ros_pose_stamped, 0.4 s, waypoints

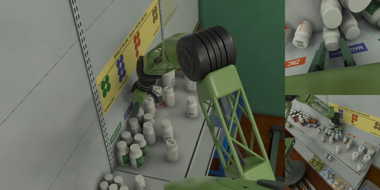R 892 101 110, 24 24 -94, -69 72 0, 36. Base. Camera -299 449 1145, 75 -24 -61, -38 -92 -11
pose: {position: {x: 0.8922, y: 0.1013, z: 0.1102}, orientation: {x: -0.368, y: 0.914, z: 0.066, w: 0.159}}
gripper: {position: 0.0362}
base: {forward: 0.0000, left: 0.0000, turn_left: 0.000}

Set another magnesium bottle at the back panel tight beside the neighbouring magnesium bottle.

pose: {position: {x: 0.8930, y: 0.1032, z: 0.0962}, orientation: {x: -0.369, y: 0.913, z: 0.066, w: 0.159}}
gripper: {position: 0.0284}
base: {forward: 0.0003, left: -0.0002, turn_left: 0.000}
